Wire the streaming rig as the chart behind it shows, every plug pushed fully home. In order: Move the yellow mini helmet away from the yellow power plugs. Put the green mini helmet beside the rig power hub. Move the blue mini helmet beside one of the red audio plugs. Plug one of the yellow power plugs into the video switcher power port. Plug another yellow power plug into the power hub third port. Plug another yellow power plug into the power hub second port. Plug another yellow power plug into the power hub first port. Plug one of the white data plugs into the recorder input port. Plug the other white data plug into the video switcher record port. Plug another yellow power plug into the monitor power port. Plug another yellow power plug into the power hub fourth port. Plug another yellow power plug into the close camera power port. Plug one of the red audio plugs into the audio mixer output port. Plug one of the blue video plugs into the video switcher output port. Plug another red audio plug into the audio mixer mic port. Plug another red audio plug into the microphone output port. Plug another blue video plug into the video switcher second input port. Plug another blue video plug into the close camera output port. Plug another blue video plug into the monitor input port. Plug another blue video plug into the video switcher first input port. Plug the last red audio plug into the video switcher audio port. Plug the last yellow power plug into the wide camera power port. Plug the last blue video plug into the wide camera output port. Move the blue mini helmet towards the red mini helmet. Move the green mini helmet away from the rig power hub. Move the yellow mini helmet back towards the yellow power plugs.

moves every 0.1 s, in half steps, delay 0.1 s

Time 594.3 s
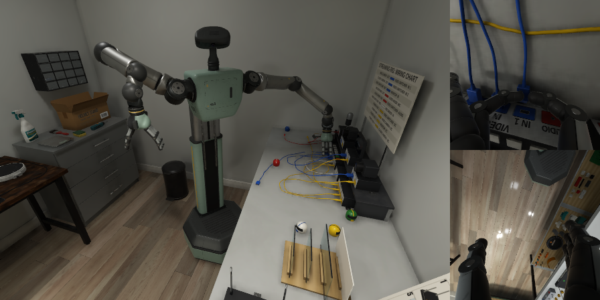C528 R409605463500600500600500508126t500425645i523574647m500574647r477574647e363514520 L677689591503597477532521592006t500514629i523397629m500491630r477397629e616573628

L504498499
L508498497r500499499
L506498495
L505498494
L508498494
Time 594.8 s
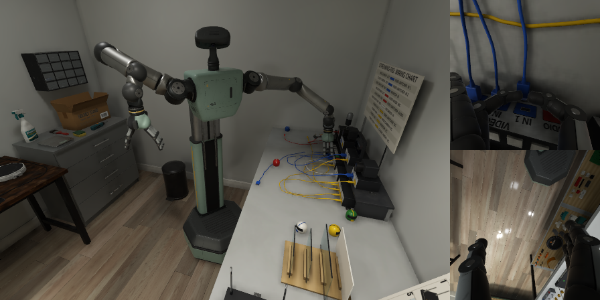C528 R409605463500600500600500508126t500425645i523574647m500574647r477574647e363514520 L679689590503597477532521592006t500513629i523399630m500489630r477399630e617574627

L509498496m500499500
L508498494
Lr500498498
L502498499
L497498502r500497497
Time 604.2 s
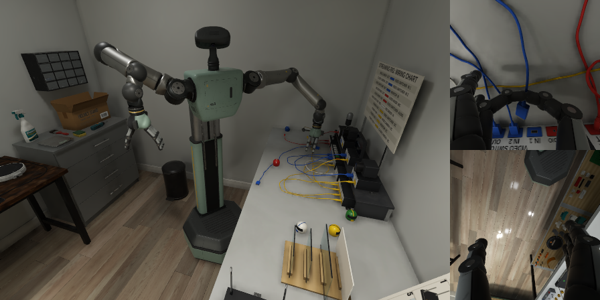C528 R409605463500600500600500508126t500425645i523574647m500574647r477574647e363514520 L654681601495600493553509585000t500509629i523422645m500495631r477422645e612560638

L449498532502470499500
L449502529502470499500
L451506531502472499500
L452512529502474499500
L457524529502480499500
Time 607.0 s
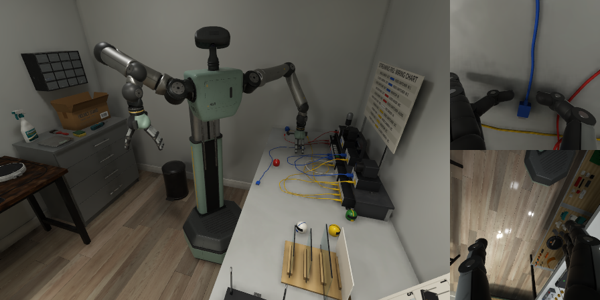C528 R409605463500600500600500508126t500425645i523574647m500574647r477574647e363514520 L634690614499600495519505598032t500526629i523397629m500476630r477399630e607552645

L509466496
L516464496
L512476496
hold
L500498500
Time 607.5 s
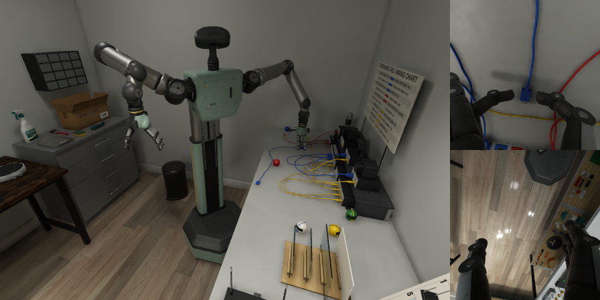C528 R409605463500600500600500508126t500425645i523574647m500574647r477574647e363514520 L636683613499600495519505598032t500526629i523397629m500476630r477399630e605548647

hold
hold
hold
L503510500500504493500
L508522501498510487500
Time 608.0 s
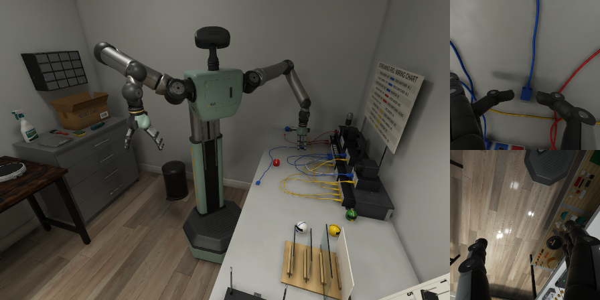C528 R409605463500600500600500508126t500425645i523574647m500574647r477574647e363514520 L637683613500600495519505598032t500526629i523397629m500476630r477399630e605548647

L510528500497512485500
L507528500496510488500
L503526498497506492500
L501520502
L498510501
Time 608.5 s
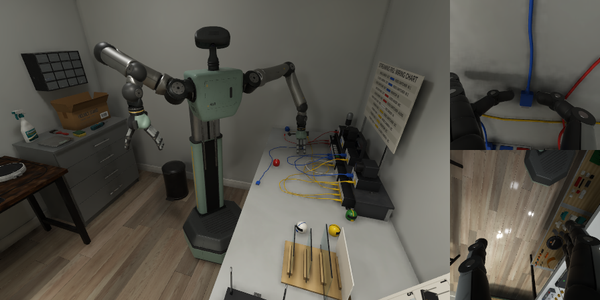C528 R409605463500600500600500508126t500425645i523574647m500574647r477574647e363514520 L639691612509599492527505596032t500526629i523397629m500476630r477399630e606551645

hold
hold
L503496500
L507494500
L506496501
L501502502
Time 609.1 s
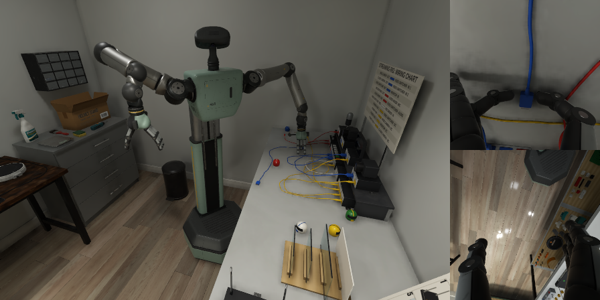C528 R409605463500600500600500508126t500425645i523574647m500574647r477574647e363514520 L640691612510599492527505596032t500526629i523397629m500476630r477399630e607552645

hold
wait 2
Lt500497500m500503500
Lt500496500m500505500
Lt500496500
Lt500496500m500505500
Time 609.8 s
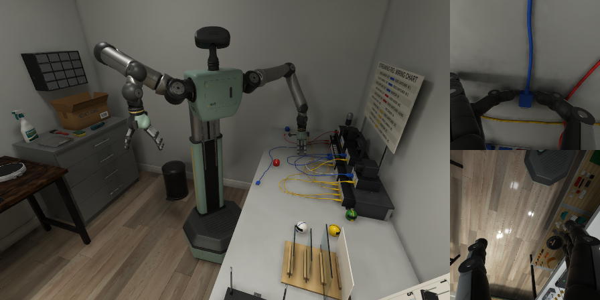C528 R409605463500600500600500508126t500425645i523574647m500574647r477574647e363514520 L640692612509599492527505596028t500524629i523397629m500478630r477399630e607553645

Lm500505500
Lt500497500m500505500
Lt500497500m500505500
Lt500501500m500501500
Lt500493495i500502502m500513492r500501500
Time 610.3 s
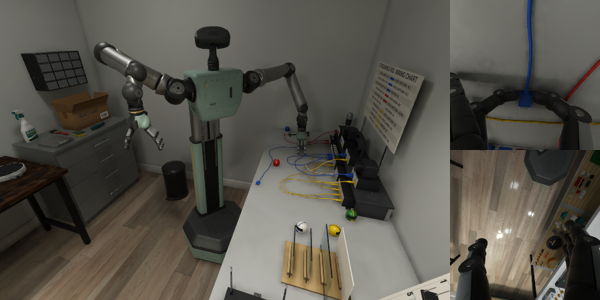C528 R409605463500600500600500508126t500425645i523574647m500574647r477574647e363514520 L640692612510599492527505596018t500520629i523397629m500484631r477399630e607553645

Lt500484490i500505504m500525482r500503503
Lt500478485i500508506m500531473r500506505
Li500507505m500530475r500506505
L498494501t500478486i500506505m500532475r500507505
L498488501i500506505r500506504
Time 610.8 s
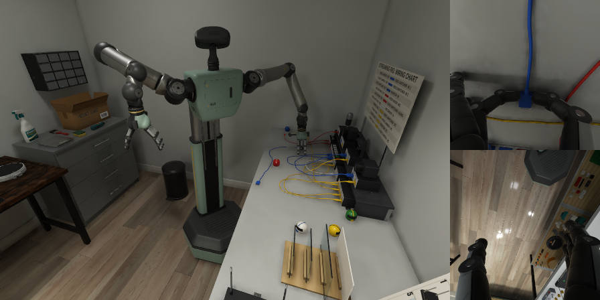C528 R409605463500600500600500508126t500425645i523574647m500574647r477574647e363514520 L640691612509599492527505596015t500519628i523403634m500486629r477405636e607553645

L498480501i500507505m500533474r500504503
L497472500i500507505r500505503
L499466498e484482516
L498460501i500505503m500533472r500503502
L498468501i500501501r500503502
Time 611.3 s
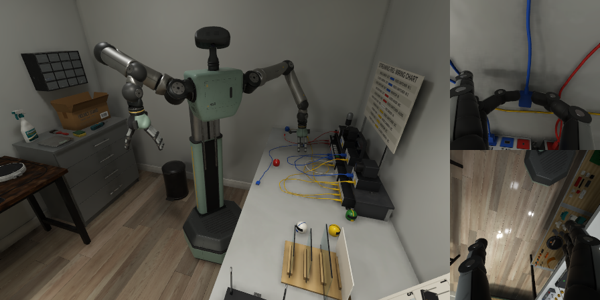C528 R409605463500600500600500508126t500425645i523574647m500574647r477574647e363514520 L640685612510599492527505596015t500518628i523411640m500486630r477413641e605549647

L498484501
Li500501500r500501500
L500498500i500500499
Li500501500r500500499
Li500504502r500503501
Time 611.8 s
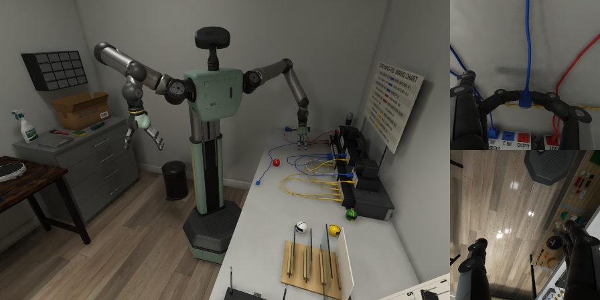C528 R409605463500600500600500508126t500425645i523574647m500574647r477574647e363514520 L640682612510599492527505596015t500518628i523414641m500486630r477415642e603546649

Li500494496r500493496
Li500482487r500481487
Lr500481486
hold
hold
hold
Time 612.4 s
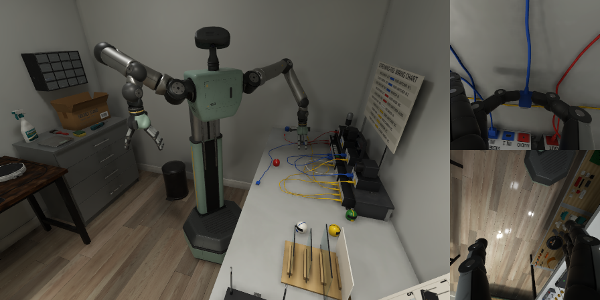C528 R409605463500600500600500508126t500425645i523574647m500574647r477574647e363515520 L640682612510599492527505596015t500518628i523398630m500486630r477399630e603546649

hold
hold
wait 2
L503472498
L509446491
L518428484498502501500
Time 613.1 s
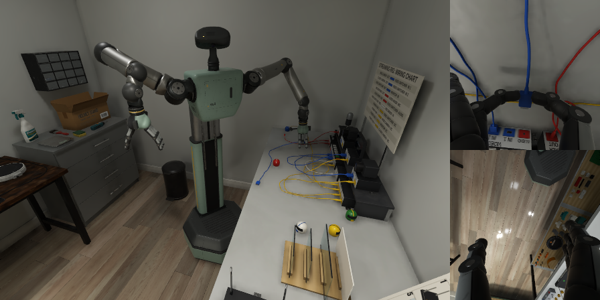C528 R409605463500600500600500508126t500425645i523574647m500574647r477574647e363515520 L641678612510599492527505596015t500518628i523397629m500486630r477396628e602545649

L532424477498504501500
L554446466497506500500
L572476456496506501500
L578508451497504502500
L578532451501504502500
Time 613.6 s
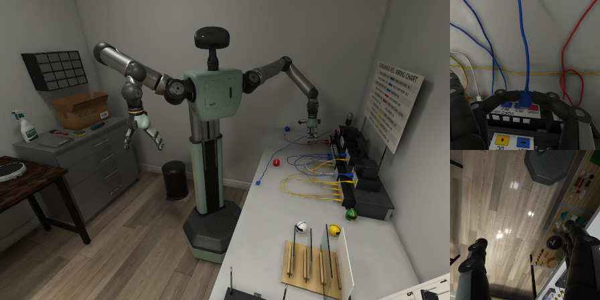C528 R408605463500600500600500508126t500425645i523574647m500574647r477574647e363515520 L655665603509599489532508594015t500518628i523397629m500486630r477396628e602543649

L565554460501504502500
L549568475
L535568487
L526560491
L519546496500502497500
